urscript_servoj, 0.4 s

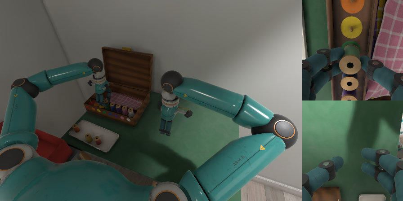R joints 132 80 -70 125 -63 97 85, 394 -180 962, 0 0 -100, -99 14 0, 24, tips 0 -21 146, 12 20 146, -12 20 147. L joints 121 69 -76 94 -79 93 44, 556 205 885, 0 1 -100, 99 -15 0, 18, tips 0 17 145, 12 -19 146, -12 -17 147. Torso joints 333. Base. Camera 1 -219 1479, 71 20 -68, 24 -97 -3
servoj([2.2978, 1.4003, -1.2150, 2.1770, -1.0966, 1.6977, 1.4841]) # right
rq_move(206) # right
set_thumb([0.000, -0.021, 0.146]) # right
set_index([0.012, 0.020, 0.146]) # right
set_middle([-0.012, 0.020, 0.147]) # right
servoj([2.1112, 1.1997, -1.3272, 1.6405, -1.3823, 1.6307, 0.7740]) # left
rq_move(219) # left
set_thumb([0.000, 0.017, 0.145]) # left
set_index([0.012, -0.019, 0.146]) # left
set_middle([-0.012, -0.017, 0.147]) # left
set_torso([0.333])
set_base([0.000, 0.000, 0.0000])

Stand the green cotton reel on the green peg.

rq_move(207) # right
set_index([0.012, 0.020, 0.147]) # right
servoj([2.0947, 1.2006, -1.3306, 1.6492, -1.3930, 1.6146, 0.7767]) # left
rq_move(249) # left
set_thumb([0.000, 0.004, 0.140]) # left
set_index([0.012, -0.009, 0.142]) # left
set_middle([-0.012, -0.007, 0.143]) # left
